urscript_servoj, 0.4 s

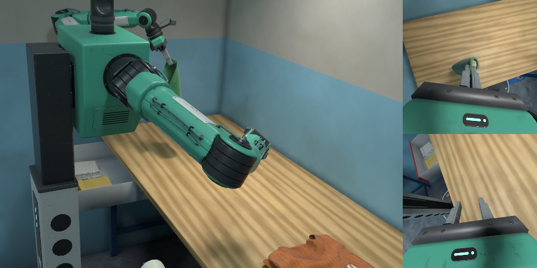R joints 40 78 -66 125 101 -50 -38, 395 -252 1006, 0 63 -77, 94 -27 -22, 42. L joints 30 93 -17 132 94 -69 16, 458 373 1238, 44 -23 -87, -45 -89 0, 3. Torso joints 779. Base. Camera -366 -1408 1696, 46 81 -37, 88 -47 6
servoj([0.6993, 1.3590, -1.1450, 2.1870, 1.7681, -0.8670, -0.6639]) # right
rq_move(157) # right
servoj([0.5260, 1.6317, -0.2929, 2.3103, 1.6338, -1.1996, 0.2734]) # left
rq_move(248) # left
set_torso([0.779])
set_base([0.000, 0.000, 0.0000])

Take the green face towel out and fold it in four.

servoj([0.6953, 1.3573, -1.1480, 2.1842, 1.7650, -0.8625, -0.6676]) # right
servoj([0.7464, 1.4091, -0.4618, 2.3362, 1.4414, -1.3923, 0.4822]) # left
rq_move(255) # left
set_torso([0.782])
